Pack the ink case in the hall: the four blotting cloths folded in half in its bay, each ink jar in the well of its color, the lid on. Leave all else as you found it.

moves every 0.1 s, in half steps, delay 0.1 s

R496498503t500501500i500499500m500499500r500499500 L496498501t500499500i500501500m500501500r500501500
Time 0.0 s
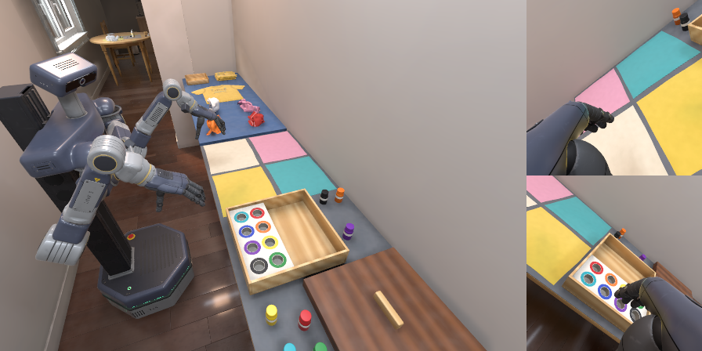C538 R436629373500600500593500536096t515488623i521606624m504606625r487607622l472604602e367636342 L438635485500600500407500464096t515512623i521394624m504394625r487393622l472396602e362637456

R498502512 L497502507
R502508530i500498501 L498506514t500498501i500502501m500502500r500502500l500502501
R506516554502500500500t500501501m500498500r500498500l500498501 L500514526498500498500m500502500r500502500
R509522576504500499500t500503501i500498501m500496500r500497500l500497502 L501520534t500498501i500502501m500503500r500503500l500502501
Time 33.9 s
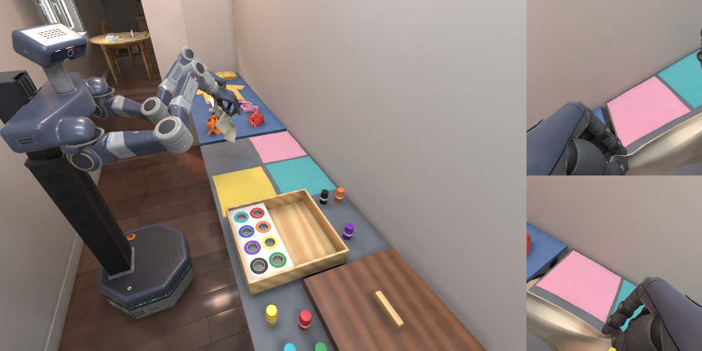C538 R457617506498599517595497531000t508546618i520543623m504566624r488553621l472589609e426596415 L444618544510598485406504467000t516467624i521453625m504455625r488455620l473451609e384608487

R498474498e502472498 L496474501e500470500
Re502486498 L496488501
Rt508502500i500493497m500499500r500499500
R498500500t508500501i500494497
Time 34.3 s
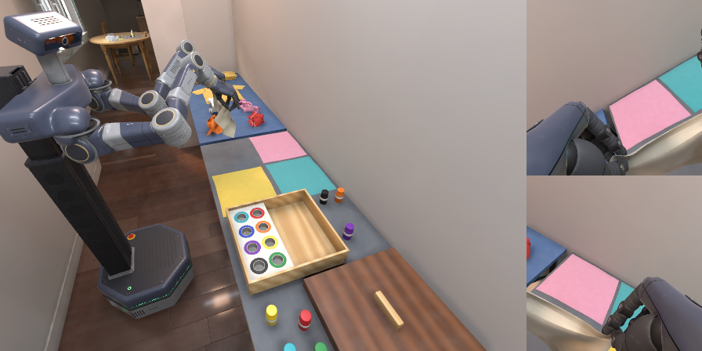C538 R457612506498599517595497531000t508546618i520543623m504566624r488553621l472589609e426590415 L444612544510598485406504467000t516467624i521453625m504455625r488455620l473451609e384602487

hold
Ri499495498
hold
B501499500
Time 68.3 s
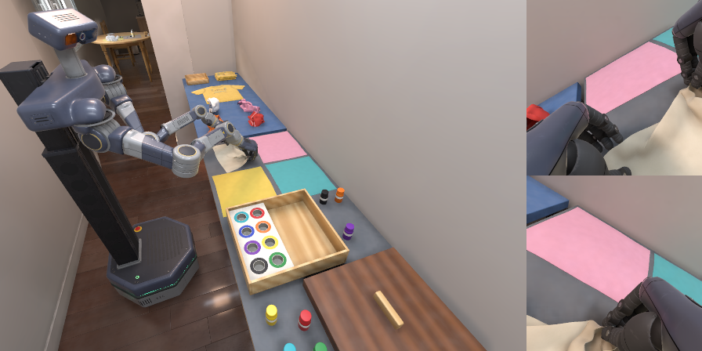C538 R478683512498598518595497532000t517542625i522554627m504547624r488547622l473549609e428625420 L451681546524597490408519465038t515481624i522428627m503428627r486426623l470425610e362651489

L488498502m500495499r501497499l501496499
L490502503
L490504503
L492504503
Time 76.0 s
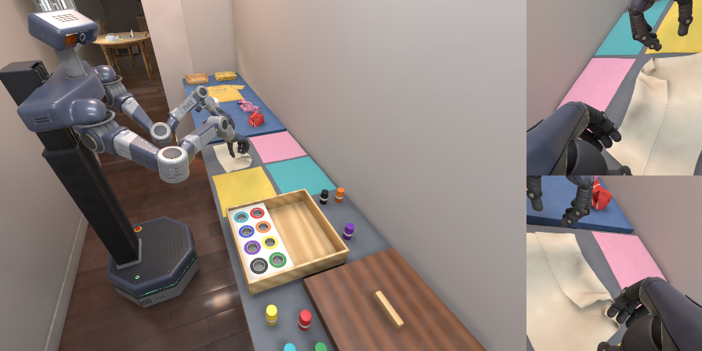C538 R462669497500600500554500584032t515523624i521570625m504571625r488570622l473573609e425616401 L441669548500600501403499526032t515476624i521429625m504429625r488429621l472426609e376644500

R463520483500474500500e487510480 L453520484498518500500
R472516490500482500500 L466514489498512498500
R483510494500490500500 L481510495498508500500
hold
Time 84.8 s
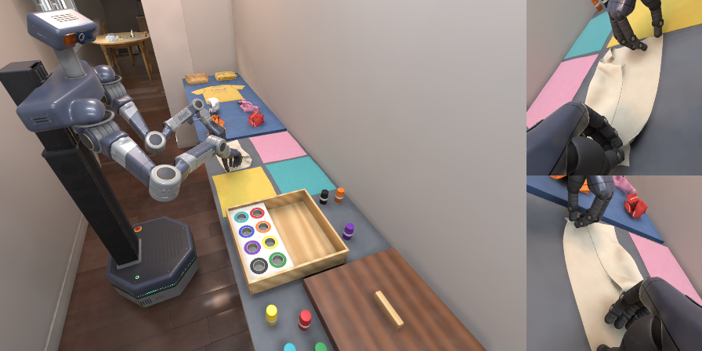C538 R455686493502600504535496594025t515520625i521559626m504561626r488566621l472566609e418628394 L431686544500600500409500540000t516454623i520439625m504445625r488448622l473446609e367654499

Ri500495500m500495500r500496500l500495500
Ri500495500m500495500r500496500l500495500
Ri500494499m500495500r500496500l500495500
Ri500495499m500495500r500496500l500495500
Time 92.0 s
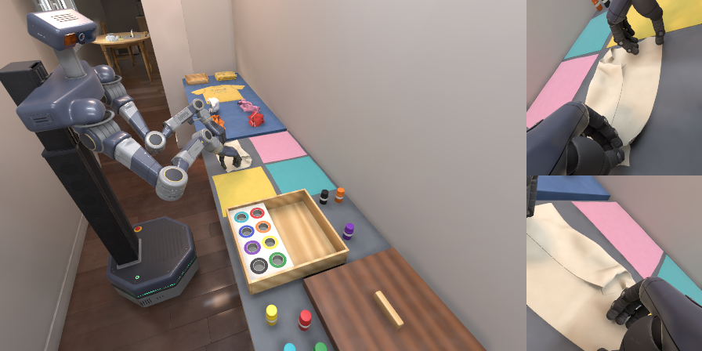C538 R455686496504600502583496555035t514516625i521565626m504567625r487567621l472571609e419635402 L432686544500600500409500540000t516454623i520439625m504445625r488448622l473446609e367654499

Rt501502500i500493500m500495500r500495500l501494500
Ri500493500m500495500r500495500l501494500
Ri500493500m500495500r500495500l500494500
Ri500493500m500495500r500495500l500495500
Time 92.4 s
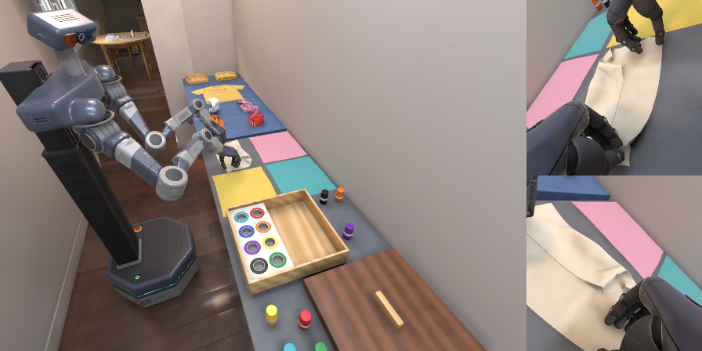C538 R455686496504600502583496555028t514516625i521558626m504562625r487562621l473565609e419635402 L432686544500600500409500540000t516454623i520439625m504445625r488448622l473446609e367654499

Rt501503499i500493499m500495500r500495500l500495500
Ri501492498m500494500r500495500l500494500
Rm500494500r500495500l500494500
Ri500497499m500494500r500495500l500494500
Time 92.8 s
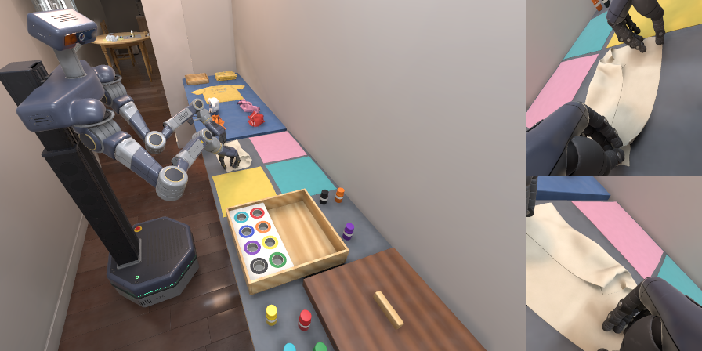C538 R455686496504600502583495555020t514516624i521548625m504554626r487555622l472557610e419635402 L432686544500600500409500540000t516454623i520439625m504445625r488448622l473446609e367654499

Rm500494500r500495500l500494500
Rm500494499r500495500l500494500
Rt502520497i499495498m501497497r500495500
Rt503534492i498488495m501494496
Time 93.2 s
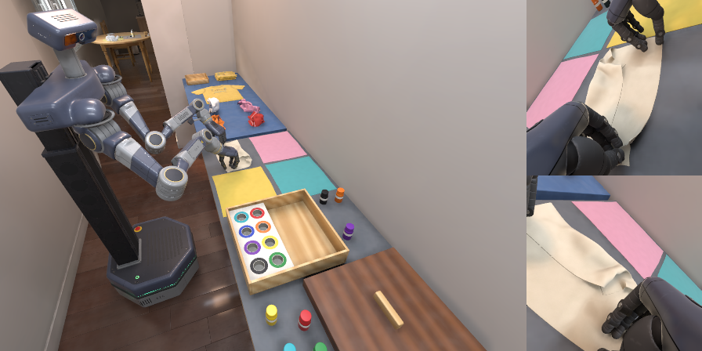C538 R455686496504600502583495555016t515516624i521547624m504548625r487550622l472550610e419635402 L432686544500600500409500540000t516454623i520439625m504445625r488448622l473446609e367654499

Rt505545485i498483491m501492495
Rt503532487i497486492m501491497
hold
R496500501t505526488
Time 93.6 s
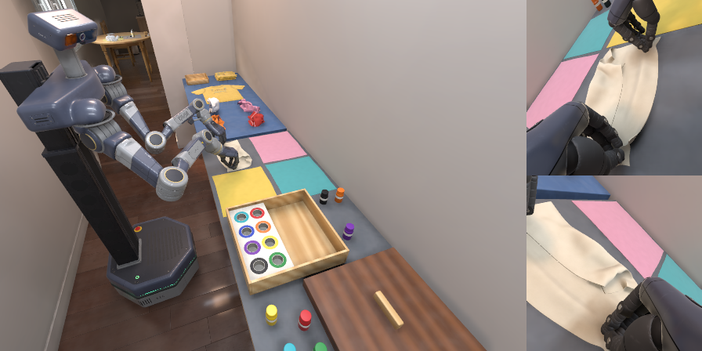C538 R455686496504600502583495555000t514539621i521544624m504543623r487547622l472549610e419636402 L432686544500600500409500540000t516454623i520439625m504445625r488448622l473446609e367654499

hold
Rt505526487
hold
hold
R498498500
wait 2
Ri497482490
R498494500t505524489i497484491r500501500
R496482501498496502500t504515495i499494497m501501499r500505500l499505500
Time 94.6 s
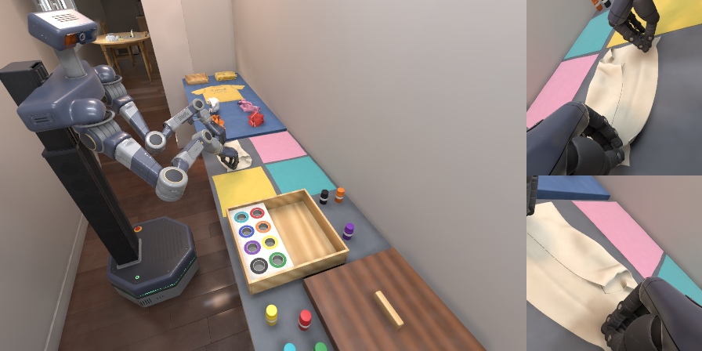C538 R455686496504600503583495555000t514541621i521545624m503543623r487547622l472549610e419636402 L432686544500600500409500540000t516454623i520439625m504445625r488448622l473446609e367654499

R496474501499490504500t502503501i500505500m500509501r500508500l500508500 L496498501
R496478501498480502500t501487503i500519501m499521502r500516500l500520501
R496486499498470502500t500493503i500510501m500512502r500508500l500506500
R495492497498466502500t500486502i499514501m501513501r500509500l501509499
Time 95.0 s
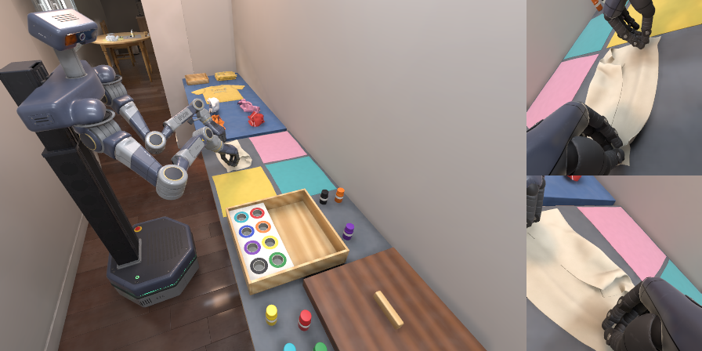C538 R454682496502600502579497562000t515540622i522553625m503553624r487556622l472558610e420633401 L432686544500600500409500540000t516454623i520439625m504445625r488448622l473446609e367654499

R495496497500466500500t500495501i499504500m501504500l501503499e502474484
R496496499500466500500t500493500i499507500m500507500r500508500l501508500
R496496499500466500500t500498500i500502500m500503500r500504500l500504500
R494498499500466500500t500496500i500504500m500504500r500504500l500504500
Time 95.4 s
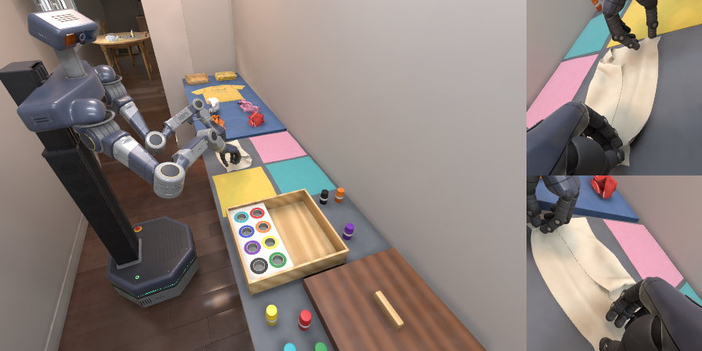C538 R454681496501600501558498582023t515528625i521566626m504566626r487567622l472569610e420626397 L432686544500600500409500540000t516454623i520439625m504445625r488448622l473446609e367654499

R496498499500466500500t500496500i500503500m500504500r500503500l500503500
R496498501500466500500i500504500r500503500l500503500
R496498501500466500500t500496500i500504500m500504500r500504500l500504500
R494498501500466500500
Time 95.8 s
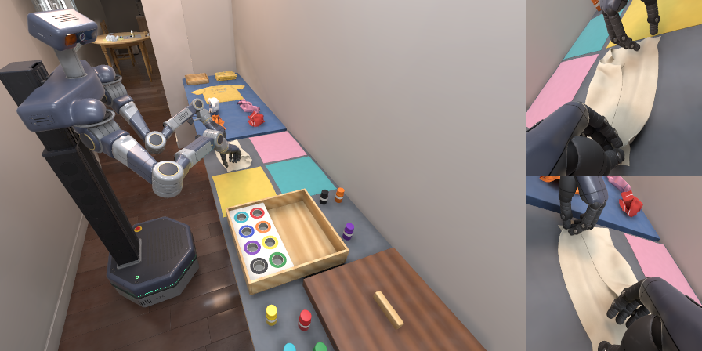C538 R453681496501600502535498594031t515524625i521570626m504570626r487570622l472572609e420626396 L432686544500600500409500540000t516454623i520439625m504445625r488448622l473446609e367654499

R494500501500466500500t500497500i500503500m500503500r500503500l500503500e505500509
R494500501498466500500
R496500499498466500500t501497500i500502500m500502500r500502500l500502500
R494500499500466500500r500502500l500502500
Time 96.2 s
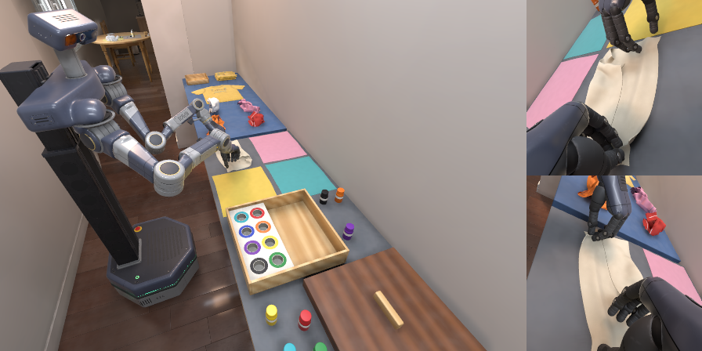C538 R452681495500600501513499599037t514521625i521573626m504573626r487574622l472575609e421626398 L432686544500600500409500540000t516454623i520439625m504445625r488448622l473446609e367654499

R494502499500466500500t500498500i500502500m500502500r500502500l500503500
R496502499498466498500l500502500
R496502501498468498500t500498500m500502500r500502500
R496500501500476500500t500499500r500501500
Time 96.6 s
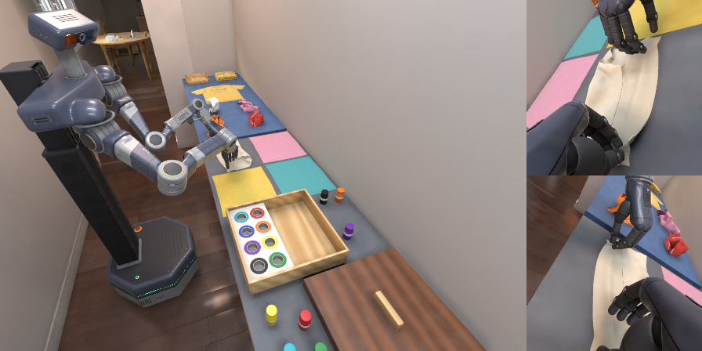C538 R452682495500600500484500599042t515518625i521576626m504575626r487576622l472578610e422628403 L432686544500600500409500540000t516454623i520439625m504445625r488448622l473446609e367654499

R496500501500484500500
R498500500500492500500
R498500500
hold
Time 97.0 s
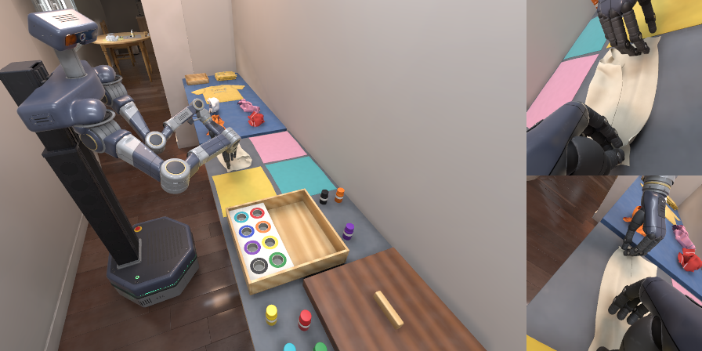C538 R451682495500600501474499596043t515518625i521576626m504577626r487577622l472578610e423629404 L432686544500600500409500540000t516454623i520439625m504445625r488448622l473446609e367654499

hold
R496504503e503496504
R494510503502500500500
R496510503
R496508501
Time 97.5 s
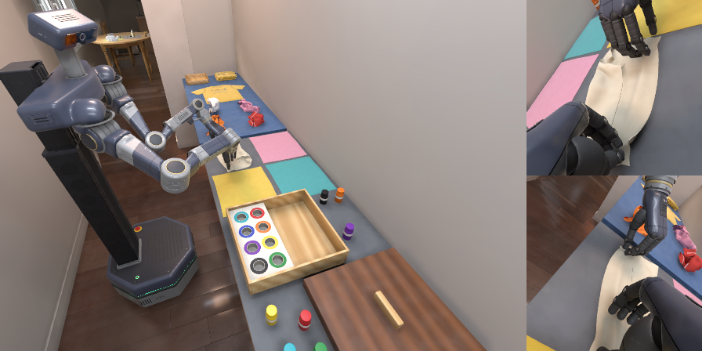C538 R451684495500600502474498596043t515518625i521576626m504577626r487577622l472578610e422629404 L432686544500600500409500540000t516454623i520439625m504445625r488448622l473446609e367654499

R498504500
hold
hold
hold
R498502500
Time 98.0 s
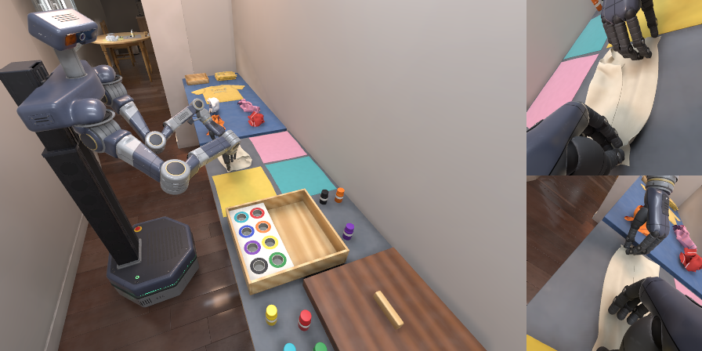C538 R451685495500600502474498596043t515518625i521576626m504577626r487577622l472578610e422630404 L432686544500600500409500540000t516454623i520439625m504445625r488448622l473446609e367654499

R498506500
R496508501
hold
R498502500
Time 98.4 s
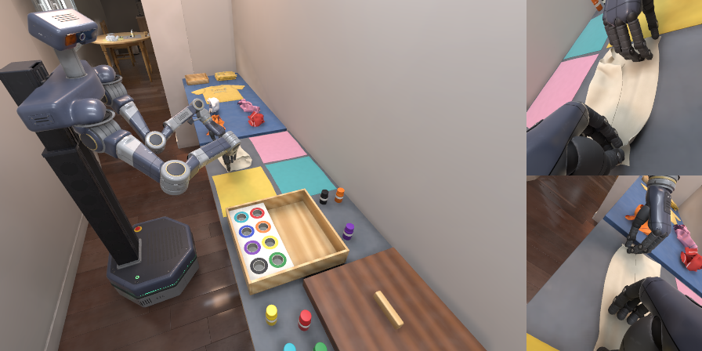C538 R451686495500600502474498596044t515517624i521576626m504577626r487577622l472578610e422631404 L431686544500600500409500540000t516454623i520439625m504445625r488448622l473446609e367654499

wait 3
Rt500505500i500494500m500494500r500495500l500496500 L498500500
hold
Rt500506500i500494500m500494500r500495500l500496500
Ri500493500m500494500r500495500l500496500
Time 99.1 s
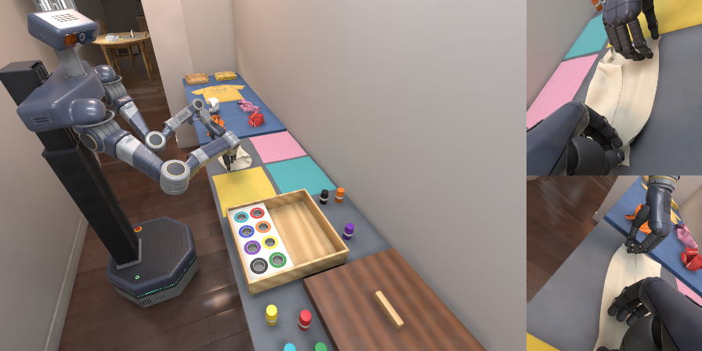C538 R451686495500600501474499596037t515518625i521571626m504571626r487572622l472575610e422630404 L431686544500600500409500540000t516454623i520439625m504445625r488448622l473446609e366654499

Rt500506500i500494500m500494500r500495500l500496500
Rt500507500i500493500m500494500r500495500l500495500
Rt500502499i500493499m500494499r500495500l500495500
Ri500493499m500494499r500495500l501494500
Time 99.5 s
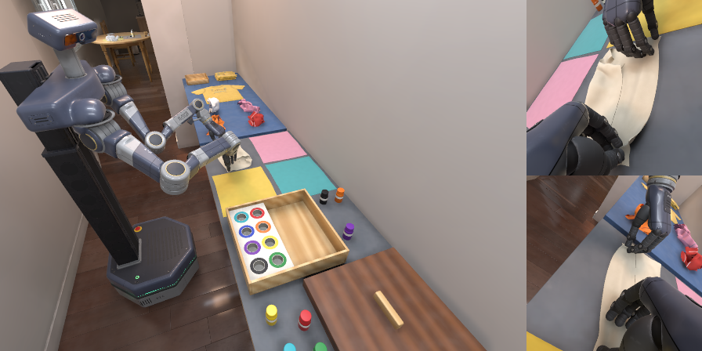C538 R451686495500600501474499596029t515520625i521563626m504564626r487566622l472570610e422630404 L431686544500600500409500540000t516454623i520439625m504445625r488448622l473446609e366654499

Ri500494500m500495500r500495500l501494500
Ri500496500m500496500r500495500l500494500
Ri500495500m500496500r500495500l500494500
Rt500502500i500494500m500495500r500495500l500494500
